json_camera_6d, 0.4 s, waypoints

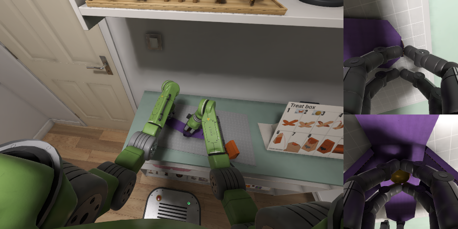R 105 88 800, -23 47 85, -45 72 -52, 0, tips 19 -7 146, 18 6 146, -18 8 145, -18 -5 145. L -37 4 851, -12 53 84, -89 -44 15, 0, tips 19 11 144, 18 -5 142, -18 -8 144, -18 7 143. Base. Camera 1532, 0 -59 -81
{"right": {"position": [0.105, 0.088, 0.800], "rotation": [0.861, 0.506, -0.044, -0.451, 0.723, -0.524], "gripper": 0.000, "thumb": [0.019, -0.007, 0.146], "index": [0.018, 0.006, 0.146], "middle": [-0.018, 0.008, 0.145], "ring": [-0.018, -0.005, 0.145]}, "left": {"position": [-0.037, 0.004, 0.851], "rotation": [-0.446, 0.725, -0.526, -0.887, -0.438, 0.148], "gripper": 0.000, "thumb": [0.019, 0.011, 0.144], "index": [0.018, -0.005, 0.142], "middle": [-0.018, -0.008, 0.144], "ring": [-0.018, 0.007, 0.143]}, "base": [0.000, 0.000, 0.000]}

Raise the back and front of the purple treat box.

{"right": {"position": [0.105, 0.090, 0.801], "rotation": [0.862, 0.504, -0.048, -0.451, 0.721, -0.526], "gripper": 0.000, "thumb": [0.019, -0.005, 0.145], "index": [0.018, 0.003, 0.144], "middle": [-0.018, 0.006, 0.145], "ring": [-0.018, -0.002, 0.145]}, "left": {"position": [-0.026, -0.012, 0.840], "rotation": [-0.449, 0.724, -0.524, -0.889, -0.421, 0.179], "gripper": 0.029, "thumb": [0.019, 0.024, 0.146], "index": [0.018, -0.022, 0.146], "middle": [-0.018, -0.022, 0.147], "ring": [-0.018, 0.022, 0.146]}, "base": [0.000, 0.000, 0.000]}
